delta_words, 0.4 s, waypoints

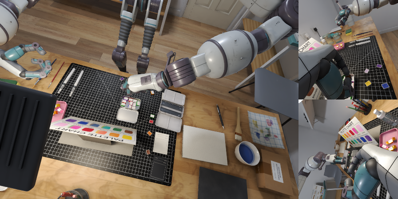R -297 458 390, 86 -9 50, 48 44 -76, 9, tips 24 37 133, 26 79 135, 9 54 93. L 26 574 343, -15 98 14, 97 12 21, 1, tips 24 -41 133, 27 -69 136, 9 -55 79. Base. Camera 654, 15 87 47, 99 -17 0

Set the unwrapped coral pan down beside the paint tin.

R left 4 down 1 away 1 tipnear 1 ccw 1 tipleft 1 close 1t500500500i499500500m500500500 L right 24 down 48 away 3 tipnear 7 cw 13 tipright 5 close 1t501495498i501505497m500500500 B500501499
